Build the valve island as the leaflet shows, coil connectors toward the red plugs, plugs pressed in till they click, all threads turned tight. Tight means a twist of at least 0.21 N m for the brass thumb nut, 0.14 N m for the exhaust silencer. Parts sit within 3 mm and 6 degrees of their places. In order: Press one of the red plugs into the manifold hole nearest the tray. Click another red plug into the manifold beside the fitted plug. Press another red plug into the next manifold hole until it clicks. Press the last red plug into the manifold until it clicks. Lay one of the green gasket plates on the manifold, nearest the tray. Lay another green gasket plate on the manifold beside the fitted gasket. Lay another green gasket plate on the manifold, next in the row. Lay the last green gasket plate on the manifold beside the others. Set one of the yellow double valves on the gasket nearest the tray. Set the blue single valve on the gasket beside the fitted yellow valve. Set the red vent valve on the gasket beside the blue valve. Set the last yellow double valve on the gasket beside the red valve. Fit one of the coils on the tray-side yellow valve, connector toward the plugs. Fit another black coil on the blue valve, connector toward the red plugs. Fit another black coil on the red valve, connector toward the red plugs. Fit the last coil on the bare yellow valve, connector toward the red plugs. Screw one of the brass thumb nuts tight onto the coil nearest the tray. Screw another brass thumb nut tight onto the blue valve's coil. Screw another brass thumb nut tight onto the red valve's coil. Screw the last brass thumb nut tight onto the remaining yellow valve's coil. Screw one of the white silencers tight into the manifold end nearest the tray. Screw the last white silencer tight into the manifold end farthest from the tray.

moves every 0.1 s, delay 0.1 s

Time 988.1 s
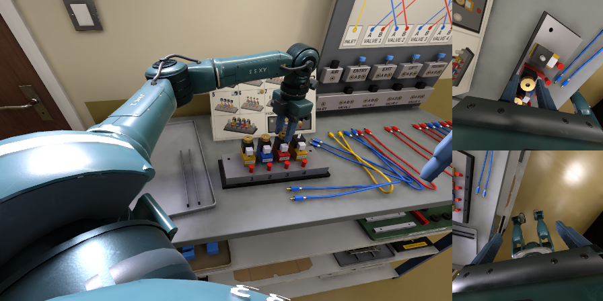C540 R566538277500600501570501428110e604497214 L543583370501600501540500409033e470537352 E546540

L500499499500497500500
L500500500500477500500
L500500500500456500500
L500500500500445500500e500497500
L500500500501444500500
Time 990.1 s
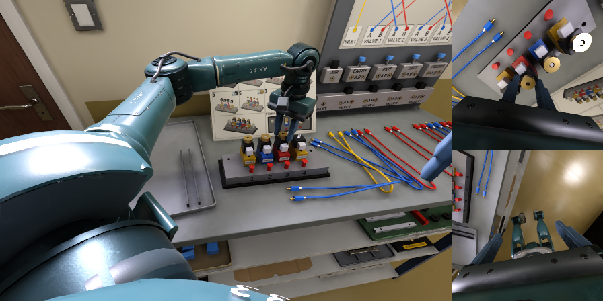C540 R566538277500600501570501428110e604497214 L543583370501600501422500563033e470536352 E546540

L500500500500444500500
L500500500500443500500
L500500500501443500500
L500500500501444500500
L500500500500444500500e501497500
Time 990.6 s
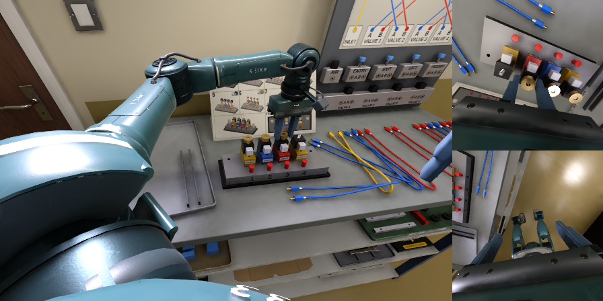C540 R566538277500600501570501428110e604497214 L543583370501600501407502463033e470536352 E546540

L500500500500444500500
L500500500500448500500
L500500500500467500500
L500500500500488500485
L500500500
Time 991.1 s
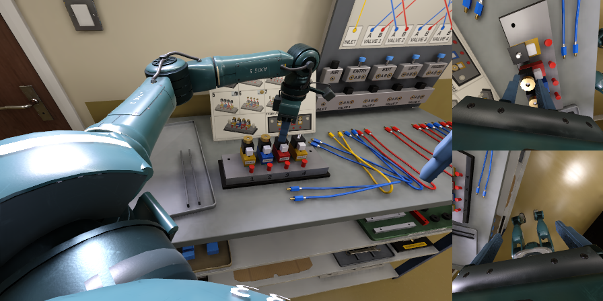C540 R566538277500600501570501428110e604497214 L543583370501600501464501407033e470536352 E546540

hold
hold
L500500501500504500500
L500500501500524500500
L500500501500545500490
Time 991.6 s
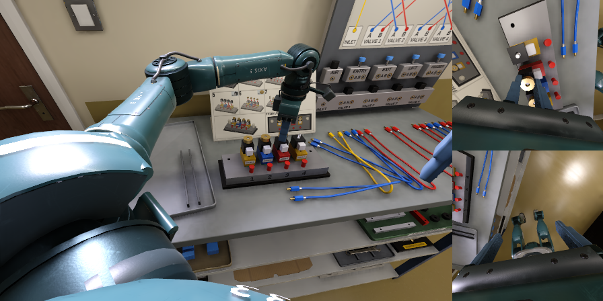C540 R566538277500600501570501428110e604497214 L543583370501600501458501409025e470536352 E546540

L500500501500555500500
L500500501500557500500
L500500501499557500500
L500500501499557500500
L501500501500557500500
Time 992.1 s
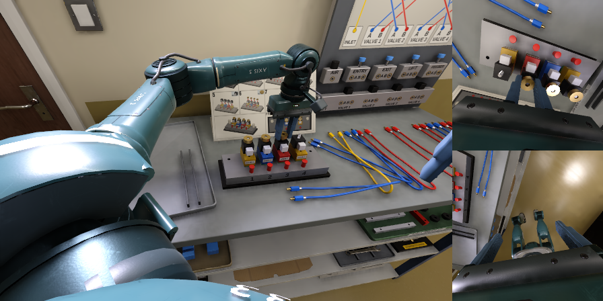C540 R566538277500600501570501428110e604497214 L543583370501600501401501488025e470537352 E546540

L501500502500557500500e502498500
L501500502500557500500
L501500501500557500500
L501500501500557500500
L501500501500557500500
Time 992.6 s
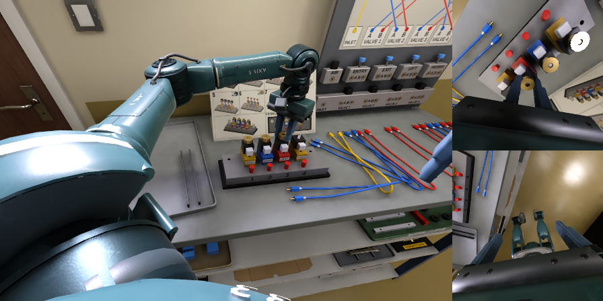C540 R566538277500600501570501428110e604497214 L543583370501600501441500580025e470537352 E546540

L502500501500557500500
L502500501500557500500
L502500501500557500500
L502500500500557500500e502498500
L502500500500557500500
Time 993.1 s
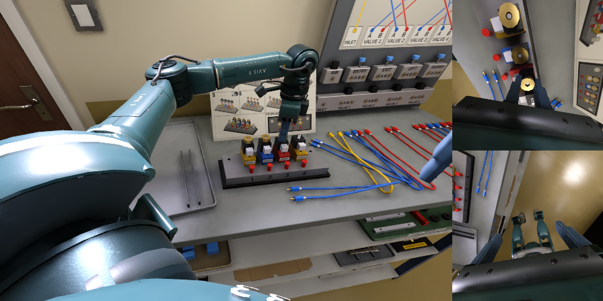C540 R566538277500600501570501428110e604497214 L543584370501600501540499591025e470538352 E546540

L502500500500558500500
L502500500500558500500
L501500500500557500500
L501500500500557500500
L501500499500557501500
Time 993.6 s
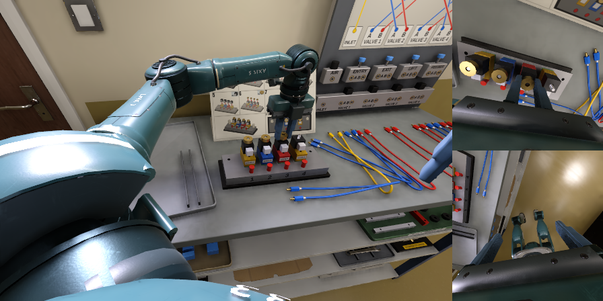C540 R566538277500600501570501428110e604497214 L543584370501600501600499509025e469538352 E546540

L501500499500556501500
L501500499500556501500e502498500
L500500500500557501500
L500500500500553501500
L500500500500533501500
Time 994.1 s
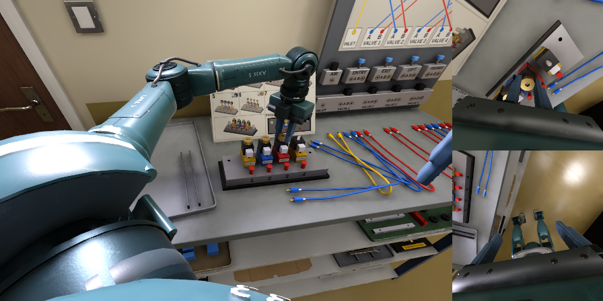C540 R566540277500600501570501428110e605498214 L543585370501600501557500418025e470539352 E546540

hold
hold
L500500500500500501500
hold
L500500500500500501510
L500500500500500500508
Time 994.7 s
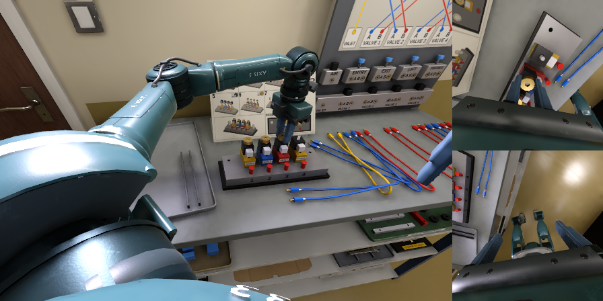C540 R566539277500600501570501428110e605498214 L543585370501600501540500408026e470539352 E546540

hold
hold
L500501500500496501500
L500501500500477501500
L500500500500456500500
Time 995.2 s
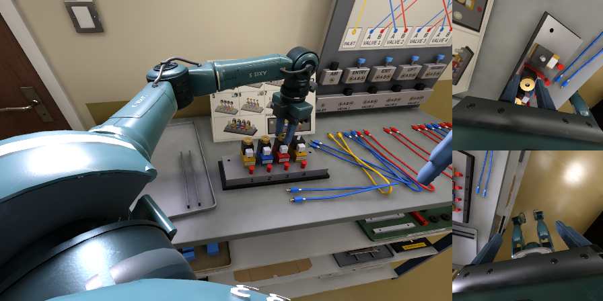C540 R566539277500600501570501428110e605498214 L543585370501600501546500411033e470539352 E546540

L500499500500446500500
L500500500500444500500
L500500500501443500500
L500500500501444500500
L500500500500444499500
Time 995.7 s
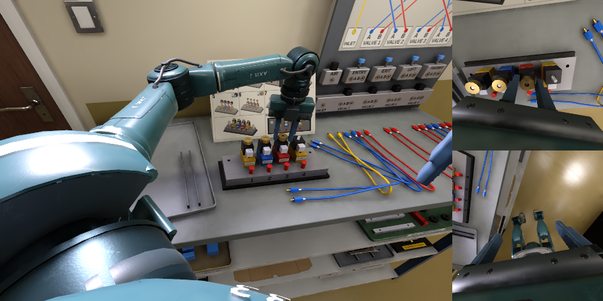C540 R566539277500600501570501428110e605498214 L543585370500600501600500492033e470539352 E546540

L500500500500444499500
L500500500500444500500e500498501
L500500500500444500500
L500500500500444500500
L500500500500444500500
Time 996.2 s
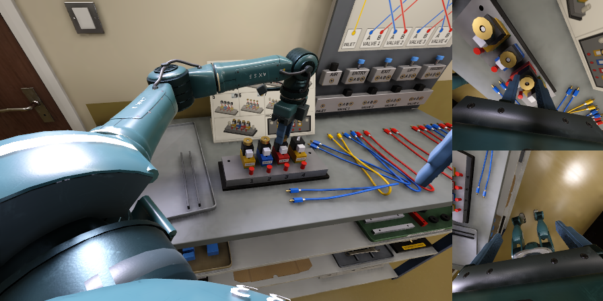C540 R566540277500600501570501428110e605498214 L543586370501600501556499583033e470540352 E546540

L500500500501443500500
L500500500501443500500
L500500500500444500500
L500500500500444500500e500498501
L500500500500444500500
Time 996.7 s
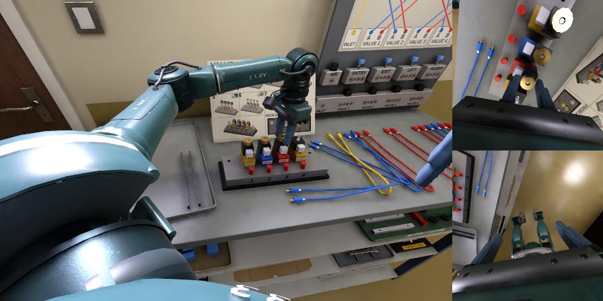C540 R566540277500600501570501428110e605498214 L543586370501600501455500589033e470540352 E546540

L500500500500444500500
L500500500500444500500
L500500500501444500500
L500500500501444500500
L500500500500444500500
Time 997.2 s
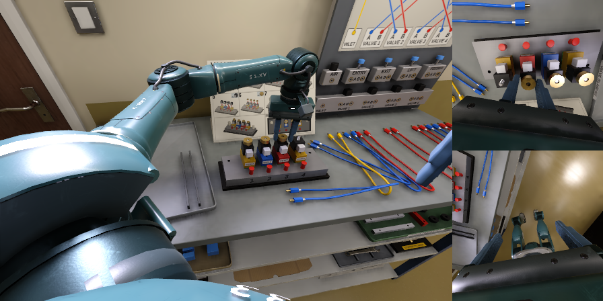C540 R566540277500600501570501428110e605498214 L543585370501600501400501505033e470540352 E546540

L500500500500444500500e500498501
L500500500500444500500
L500500500500444500500
L499500500500447500500
L500500500500467500500
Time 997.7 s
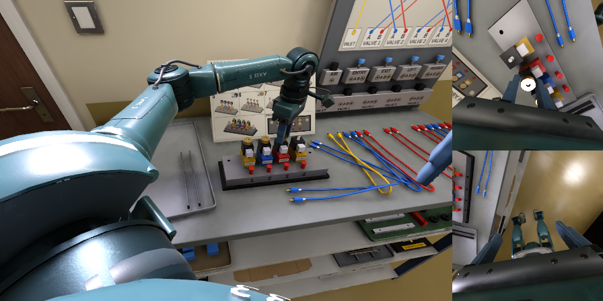C540 R566540277500600501570501428110e605498214 L543585370501600501446501416033e470540352 E546540

L500500500500488500485
hold
hold
hold
L500500501500504500500
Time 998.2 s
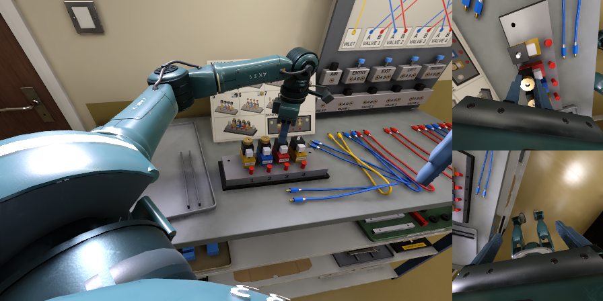C540 R566540277500600501570501428110e605498214 L543585370501600501464501407025e470540352 E546540

L500500501500524500500
L500500501500545500490
L500500501500555500500
L500500501500556500500
L500500501500557500500
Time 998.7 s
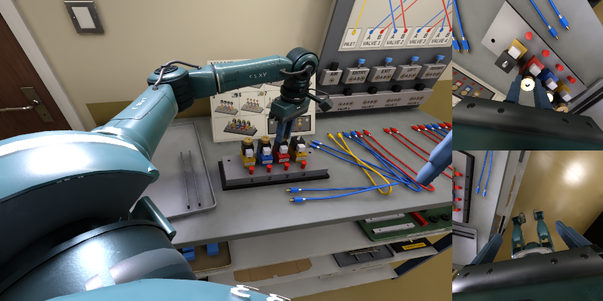C540 R566540277500600501570501428110e605498214 L543585370501600501414501448025e470540352 E546540

L501500501500557500500
Re500501500 L501500501500557500500e500496500
L501500501499557500500
L501500501499557500500
L501500501500557500500
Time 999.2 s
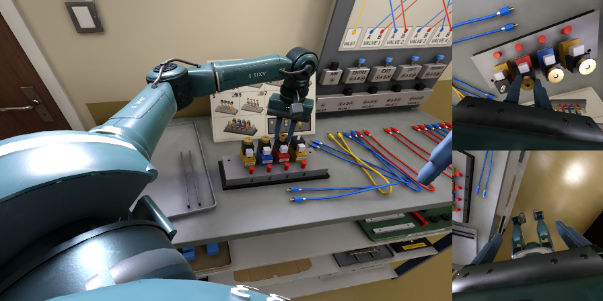C540 R566539277500600501570501428110e605498214 L543585370501600501413500548025e470539352 E546540

L501500501500558500500
L502500501500557500500
L502500501500557500500
L502500501500557500500
L502500501500557500500
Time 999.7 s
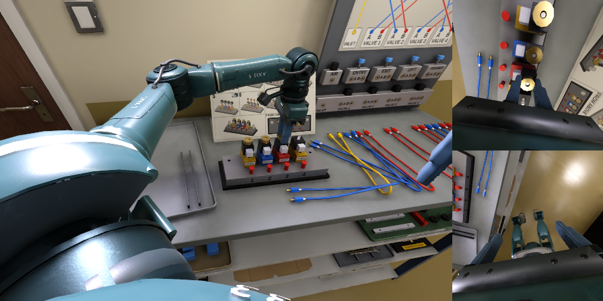C540 R566539277500600501570501428110e605498214 L543585370501600501499499600025e470540352 E546540

L502500500500558500500
L502500500500557500500
L502500500499557500500
L502500500499557501500
L501500500500557501500e501497500
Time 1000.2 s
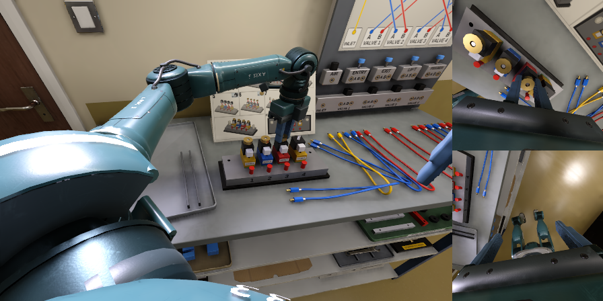C540 R566539277500600501570501428110e605498214 L543585370501600501587498550025e470540352 E546540

L501500500500558500500
L501500500500558500500
L501500500500556501500
L501500500500556501500
L501500500500557501500
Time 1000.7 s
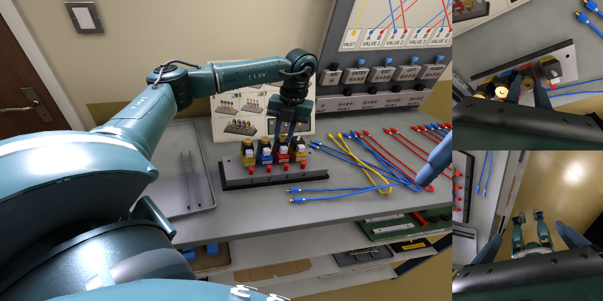C540 R566540277500600501570501428110e605498214 L543586370501600501586499448025e470540352 E546540

L500500500500553501500
L500500500500533501500
hold
hold
hold
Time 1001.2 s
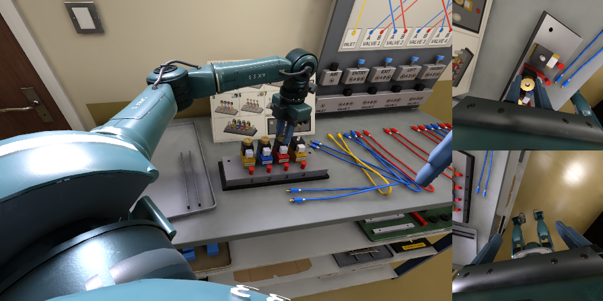C540 R566540277500600501570501428110e605498214 L543586370501600501540500408025e470540352 E546540

L500500500500500501510
L500500500500500501508
hold
L500500500500500500500
L500500500500487500500
L500500500500464500500
